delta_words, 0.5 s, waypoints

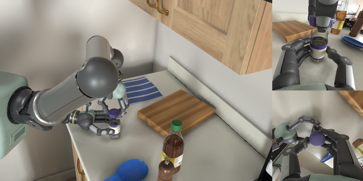R -66 684 870, 1 100 0, 98 -1 -19, 39, tips 0 -30 144, 23 17 146, 0 28 146, -23 15 146. L -74 763 874, 98 15 -16, -17 0 -99, 39, tips 0 30 145, 23 -27 147, 0 -27 147, -23 -27 147. Camera 810, 2 55 83, 100 -3 0

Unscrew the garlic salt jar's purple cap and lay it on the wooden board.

R right 179 down 42 away 58 cw 32 close 14t500524492i500487495m500487497r500488495 L right 1 close 15t500475491i500513497m500512497r500512497
